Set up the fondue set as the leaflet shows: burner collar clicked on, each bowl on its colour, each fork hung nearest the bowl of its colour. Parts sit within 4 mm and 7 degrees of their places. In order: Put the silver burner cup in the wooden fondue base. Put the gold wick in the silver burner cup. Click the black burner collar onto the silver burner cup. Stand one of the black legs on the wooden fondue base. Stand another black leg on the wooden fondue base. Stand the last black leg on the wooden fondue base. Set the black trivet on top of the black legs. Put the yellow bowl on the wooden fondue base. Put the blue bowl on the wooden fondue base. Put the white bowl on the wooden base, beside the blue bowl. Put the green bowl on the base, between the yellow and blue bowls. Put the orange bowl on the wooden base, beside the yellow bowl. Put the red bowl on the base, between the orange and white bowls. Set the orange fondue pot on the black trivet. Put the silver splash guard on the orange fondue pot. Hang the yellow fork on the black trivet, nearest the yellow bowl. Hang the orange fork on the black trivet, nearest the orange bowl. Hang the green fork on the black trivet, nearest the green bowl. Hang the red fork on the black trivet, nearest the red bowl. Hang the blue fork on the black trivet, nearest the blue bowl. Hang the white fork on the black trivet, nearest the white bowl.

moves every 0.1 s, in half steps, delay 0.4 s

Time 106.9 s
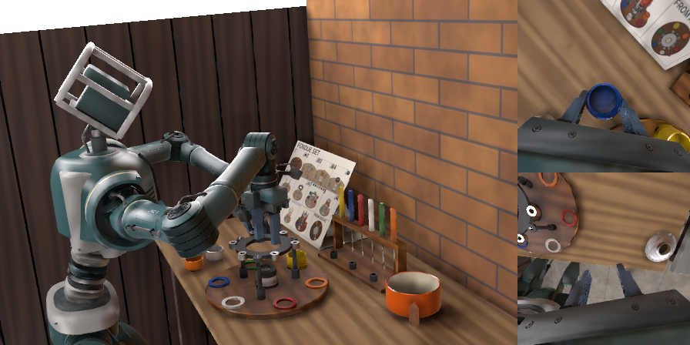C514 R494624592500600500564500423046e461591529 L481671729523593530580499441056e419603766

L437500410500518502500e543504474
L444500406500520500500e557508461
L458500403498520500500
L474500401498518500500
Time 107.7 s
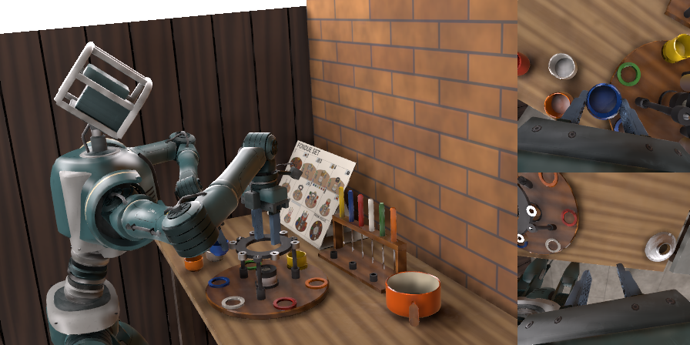C514 R494624592500600500564500423046e461591529 L455668694530593523561500421056e432604755

L504526462498506500500
L501526487
L502518500
hold
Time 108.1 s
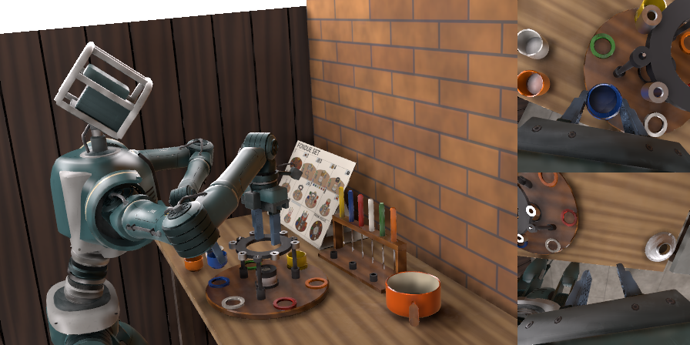C514 R494624591500600500564500423046e461591529 L457670675532593519552500414056e446608738

hold
L500500500
hold
hold
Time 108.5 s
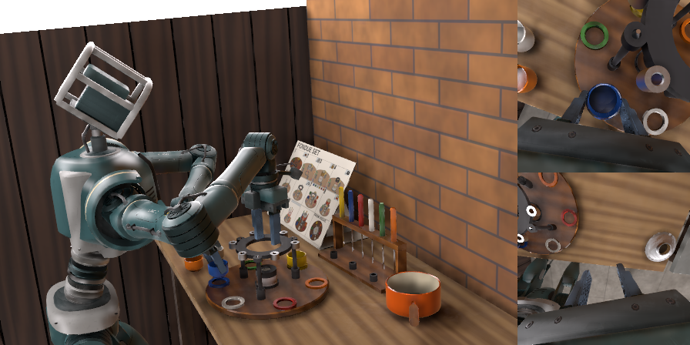C514 R494624592500600500564500423046e461591529 L457674673532593519551500414056e446610736

hold
L498508500
L496518501502500500500
L498524500
L498522500
L498518498
L500512500500502500515
L500506500
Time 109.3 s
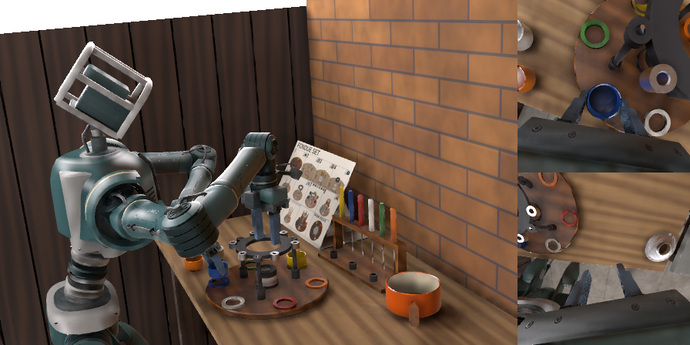C514 R494624592500600500564500423046e461591529 L456677673532593519551500414056e446612736

hold
L500500500
hold
hold
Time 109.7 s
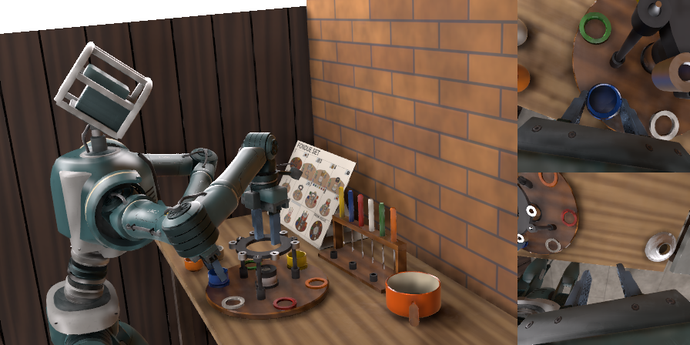C514 R494624592500600500564500423046e461591529 L456680673533593519550500414063e446613736

L500482500
L500462502500498500503
L498444517500492500500
L494440538500484500500
L493458567500476500500
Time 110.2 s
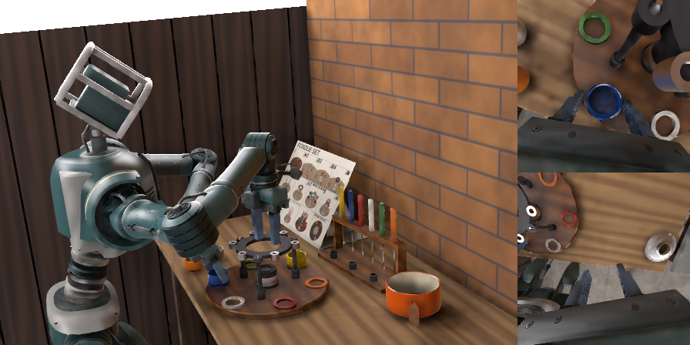C514 R494624592500600500564500423046e461591529 L456680673532593519550500414071e446613736

L492480590500468500500
L490494601500462500500
L488498601500462500500
L486500600500464502500
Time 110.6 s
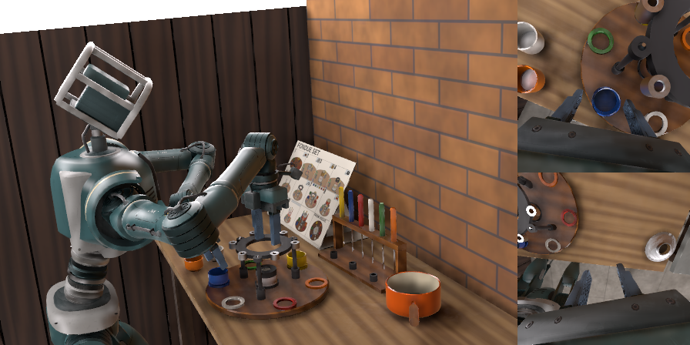C514 R494624592500600500564500423046e461591529 L456669679531593522557500418074e442606743

L486502602500462502500
L488502601502462500500
L487502599502464500500
L490510582500470500500
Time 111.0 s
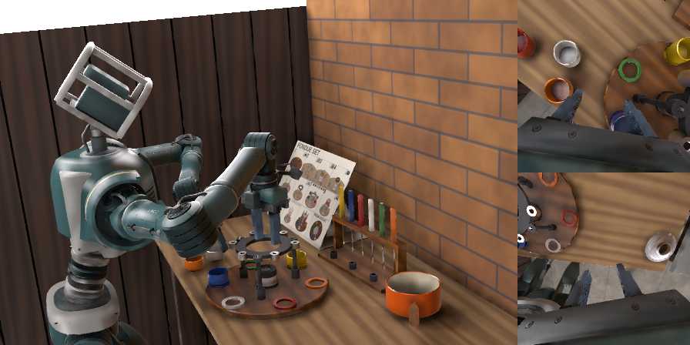C514 R494624592500600500564500423046e461591529 L453667700524593528577500436074e427605760

L491520561500476500500
L495526534
L499524513
L500516500
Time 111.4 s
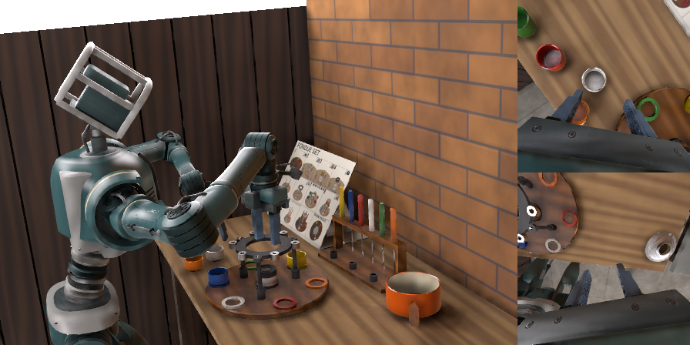C514 R494624592500600500564500423046e461591529 L450668721515593534591500459074e410604771

L502508498
hold
L500500500
hold
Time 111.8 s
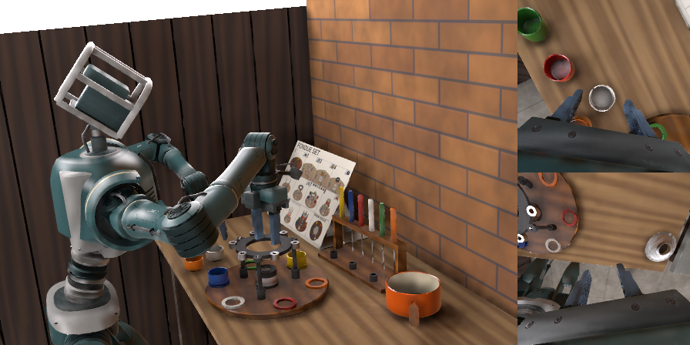C514 R494624592500600500564500423046e461591529 L450673728513593535594500467074e406606772

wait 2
L500514500
L500530500
L498542500
L498548498
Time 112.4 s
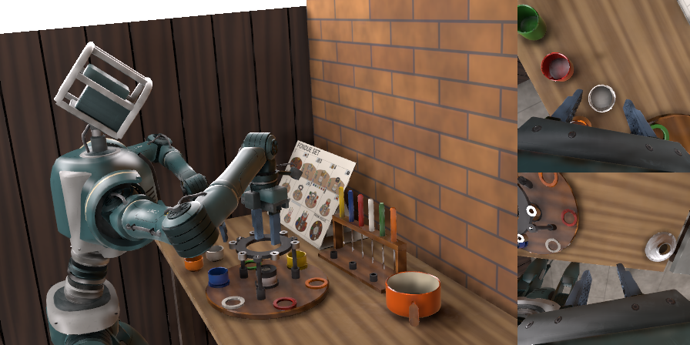C514 R494624592500600500564500423046e461591529 L450673728513593535594500466074e406606772

L500536498500498500500
L500520500500500500460
L500510500500500500460
L500506500500500500460
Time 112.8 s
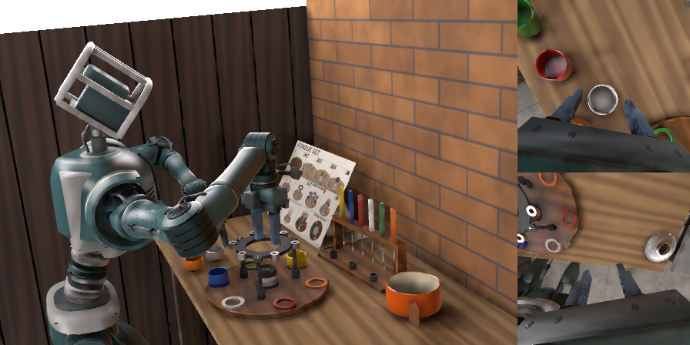C514 R494624592500600500564500423046e461591529 L450680728513593535594500466074e407610771

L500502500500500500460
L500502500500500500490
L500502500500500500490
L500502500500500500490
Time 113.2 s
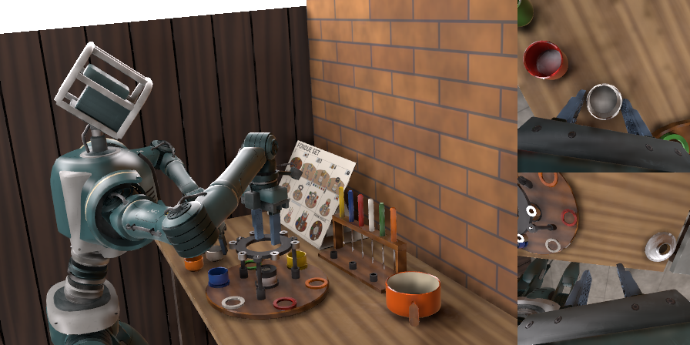C514 R494624592500600500564500423046e461591529 L450685727512593536594500467056e408612771

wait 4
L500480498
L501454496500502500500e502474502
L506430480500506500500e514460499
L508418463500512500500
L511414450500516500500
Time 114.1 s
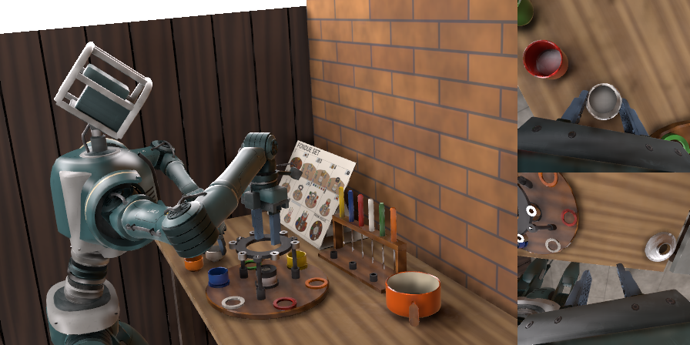C514 R494624592500600500564500423046e461591529 L450682727512593535594500467056e408611771

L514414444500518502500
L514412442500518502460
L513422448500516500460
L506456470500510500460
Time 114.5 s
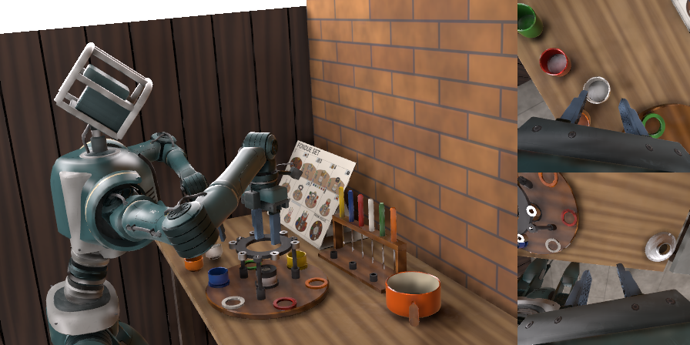C514 R494624592500600500564500423046e461591529 L451667720516593534591500459054e413603770

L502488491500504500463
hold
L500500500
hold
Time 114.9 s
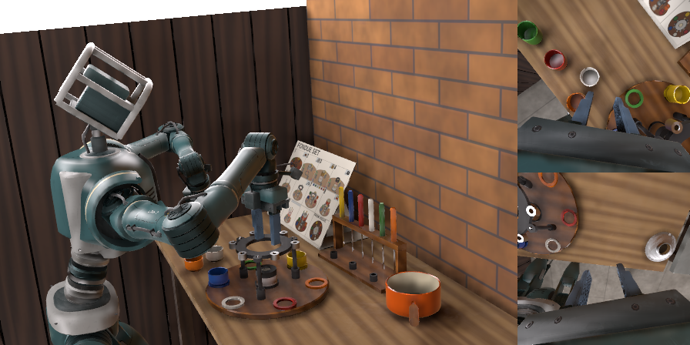C514 R494624591500600500564500423046e461591529 L453651710519593533586500449028e421595764

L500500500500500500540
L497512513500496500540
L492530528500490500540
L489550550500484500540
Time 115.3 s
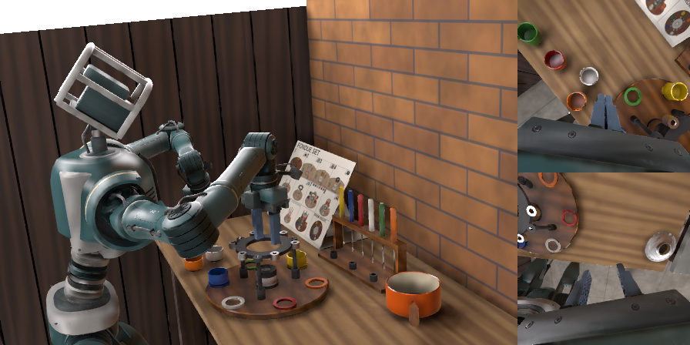C514 R494624592500600500564500423046e461591529 L453651710519593533586500449000e421595764

L486566567500480500540
L484572565500480500540
L487568550500484500535
L492554528500490500500
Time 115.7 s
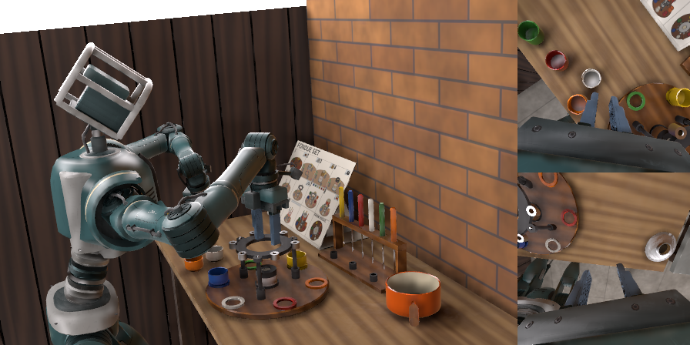C514 R494624592500600500564500423046e461591529 L452657716517593534589500455030e416599768

L496538511
L500520502
L502508500
hold
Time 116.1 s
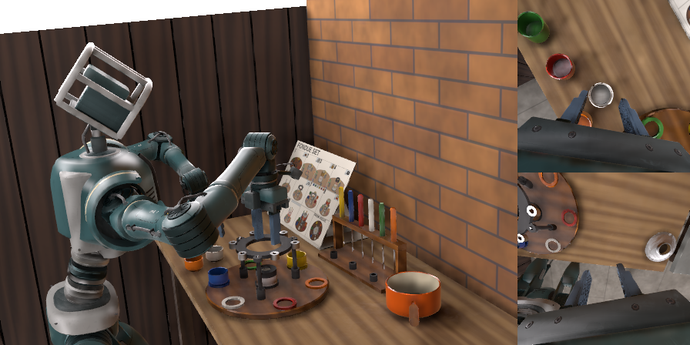C514 R494624592500600500564500423046e461591529 L449671727512593535594500466066e407606772

hold
hold
hold
hold
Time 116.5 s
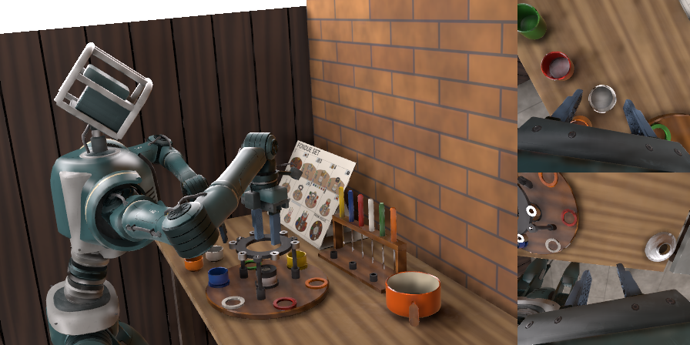C514 R494624592500600500564500423046e461591529 L449674727512593535594500466074e407607772

L500514500
L500528498
L500540498
L500544498
L500536498500500498500
L500520500500500498460
L500508500500500500460
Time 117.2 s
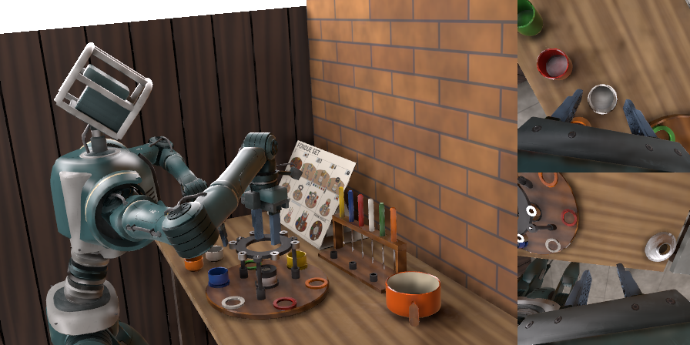C514 R494624592500600500564500423046e461591529 L449679727512593535594500466074e408610771

L500504500500500500460
L500502500500500500460
L500502500500500500490
L500502500500500500490
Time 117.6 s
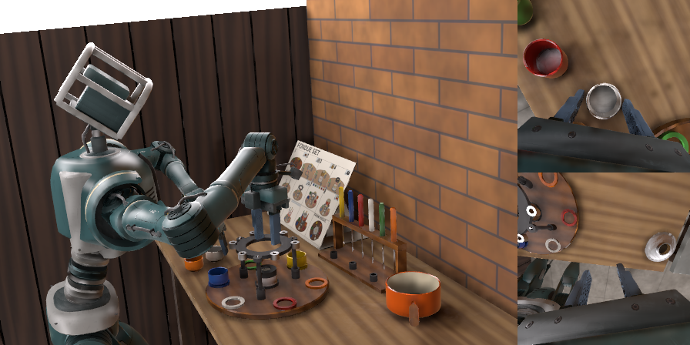C514 R494624592500600500564500423046e461591529 L449684727513593535594500466060e408612771

L500502500500500500490
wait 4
L500480500
L501456496
L506432480500506500500e514462499
L508418463500512500500
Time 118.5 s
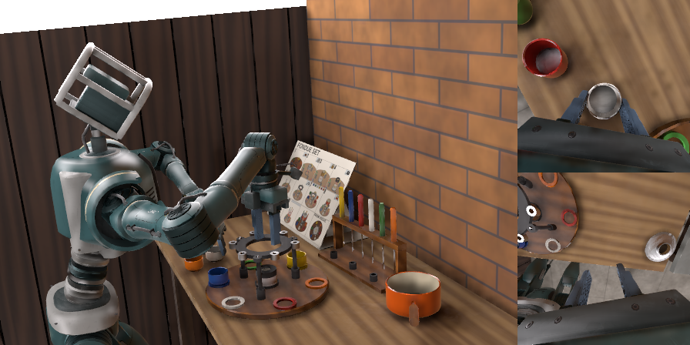C514 R494624592500600500564500423046e461591529 L449684727513593536594500466056e408613771

L511412450500516500500
L512414446500518502500
L514414444500518502500
L514414442500518500500e549436464
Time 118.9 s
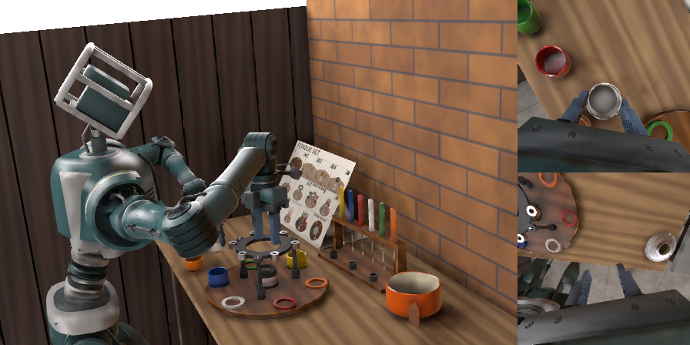C514 R494624592500600500564500423046e461591529 L450671723515593535593499462056e411606770

L513420440500518500500e545424463
L514428435500518500500e545432455
L516442427498520500500e545432445
L519456420498520500500e549442434
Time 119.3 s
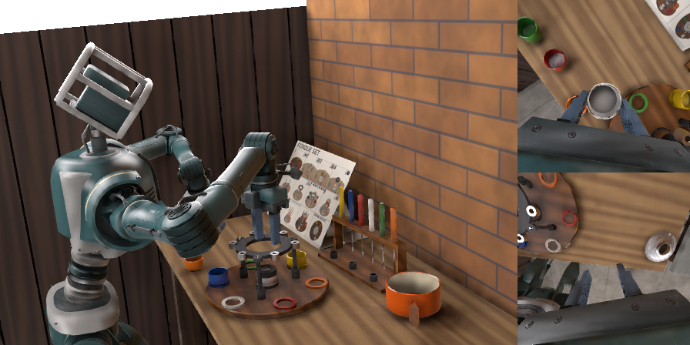C514 R494624592500600500564500423046e461591529 L453653710519593533587500450056e421595764

L519472412500518500500e556462428
L520486405500518500500
L520494399500520500500
L521500395498520498500
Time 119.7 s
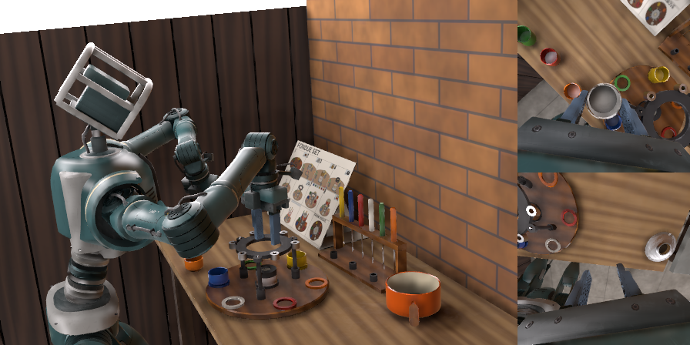C514 R494624592500600500564500423046e461591529 L456639695523593529578500438056e431581753

L521502395498518498500
L522500397498518500500
L520502399500520500500
L519508403500520498500
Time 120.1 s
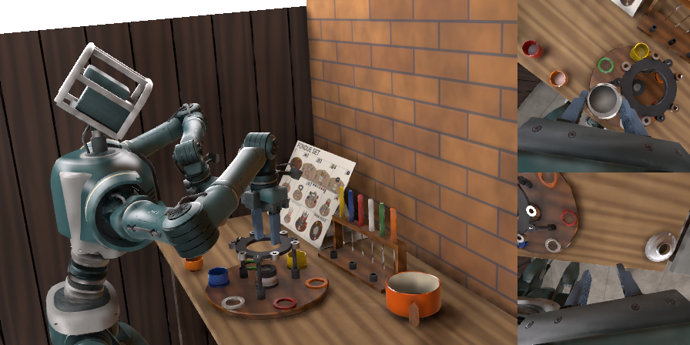C514 R494624592500600500564500423046e461591529 L461638673527593526569500428056e444578734

L516520418500520498500
L516536435498520500500
L512558454498518500500
L508576472500518498500
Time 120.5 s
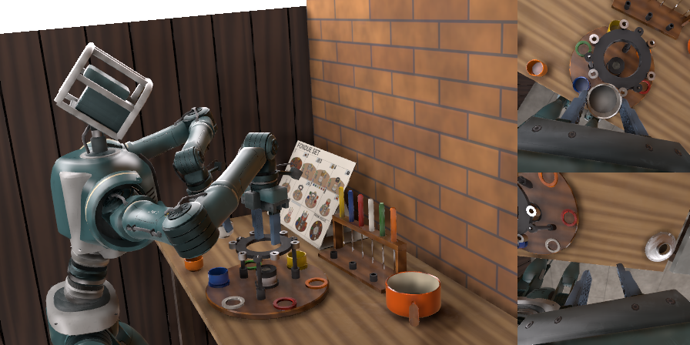C514 R494624592500600500564500423046e461591529 L465639651530593522558501419056e451579714

L503590485500520498500e512554491
L501598494500520500500e511558502
L500594500500516500500e507554496
L500582500500510500500e505544495
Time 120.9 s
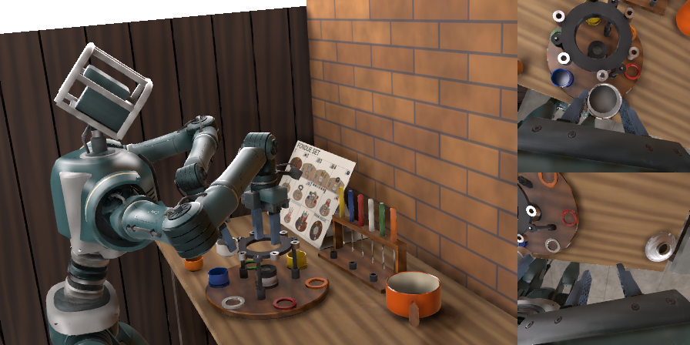C514 R494624592500600500564500423046e461591529 L467650640533593518546500411056e454585705

L498556500498506500500
L498536500
L500516500500500500500
L500506500
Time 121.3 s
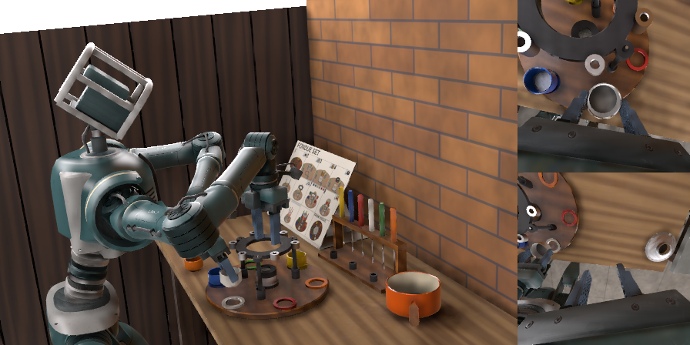C514 R494624592500600500564500423046e461591529 L468672640535593513535500406056e456596704

hold
hold
hold
hold
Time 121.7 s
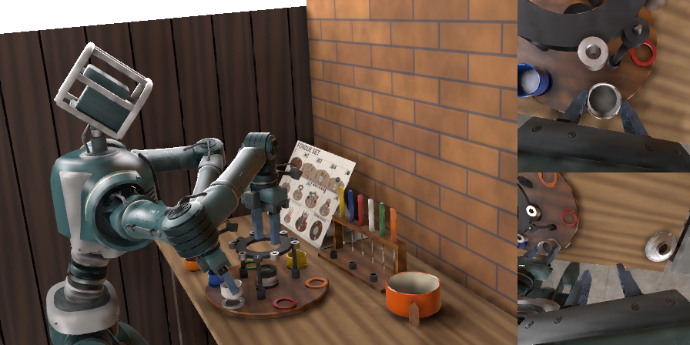C514 R494624592500600500564500423046e461591529 L467675640535593513535500406056e456599703

hold
L500508502
L500518502
L500520502
L500518500
L500514500
L500510500500500500515
hold
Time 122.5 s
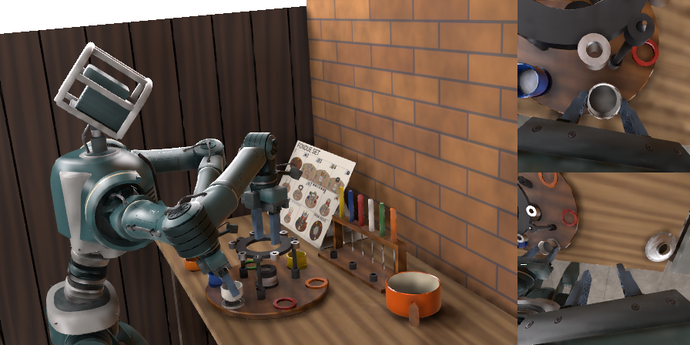C514 R494624592500600500564500423046e461591529 L468677640535593513535500406056e456600703

L500502500
hold
hold
hold
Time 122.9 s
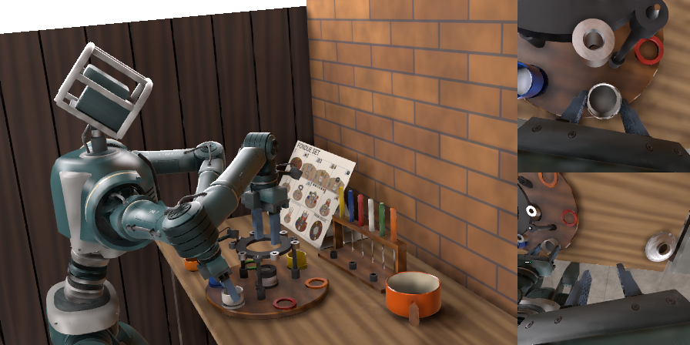C514 R494624592500600500564500423046e461591529 L468680640535593513535500406067e456602703

L500482500
L500460500500500500503
L500432500498498502500
L497418505497496507500
L488430529496492509500
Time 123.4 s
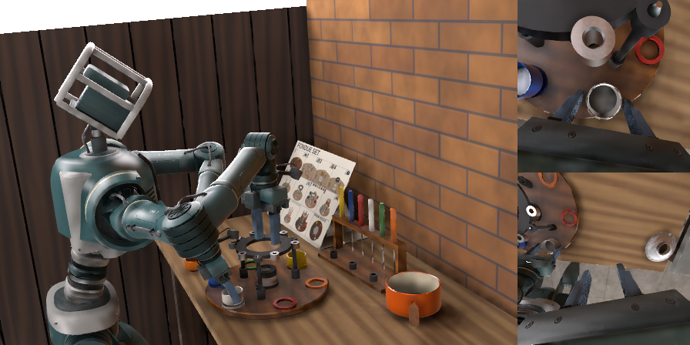C514 R494624592500600500564500423046e461591529 L468680640535593513535500406071e456601703

L477454554494490510500
L469480579494490512500
L462496595494490512500
L459502599494488512500
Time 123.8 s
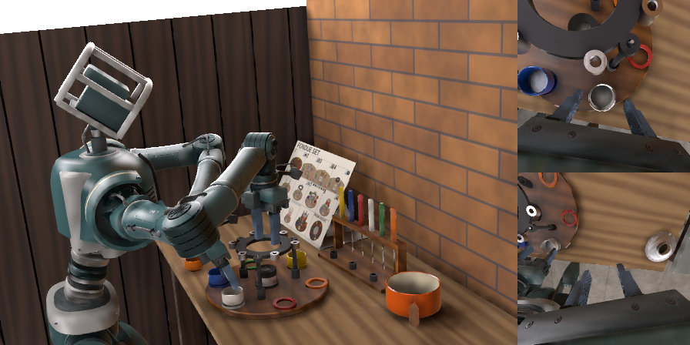C514 R494624592500600500564500423046e461591529 L467665641532594512537500407074e455593709

L459502599494488512500
L459502599494490512500
L459502601493490514500
L459502599493488514500
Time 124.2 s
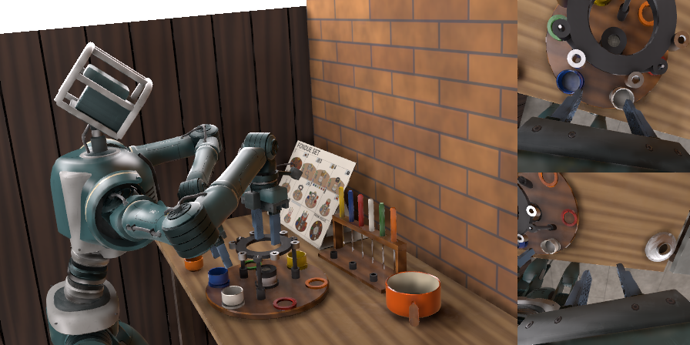C514 R494624592500600500564500423046e461591529 L460661659524597510544498410074e449592730

L459502601494488512500
L461502599494490512500
L461502599494490512500
L459500599494490512500
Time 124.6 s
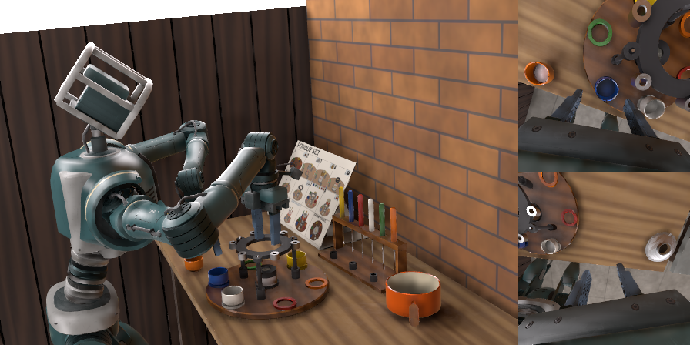C514 R494624592500600500564500423046e461591529 L451661680514599506551498414074e434593754

L459500599494490512500
L461500599494488512500
L461502599494488512500
L461504599494490512500
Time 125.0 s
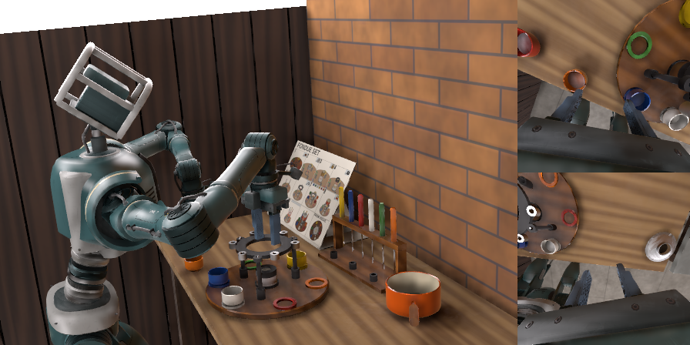C514 R494624592500600500564500423046e461591529 L441661704505600501559498419074e408596772

L461506599494490512500
L461508599492490512500
L461510599492490512500
L461512599492488510500
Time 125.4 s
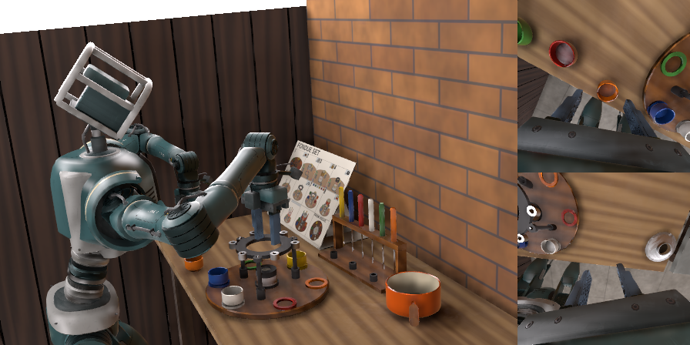C514 R494624592500600500564500423046e461591529 L434662723498600496564498423074e378599778

L462514597494488510500
L460516597492490510500
L462516595492490510500
L469522579494492508500
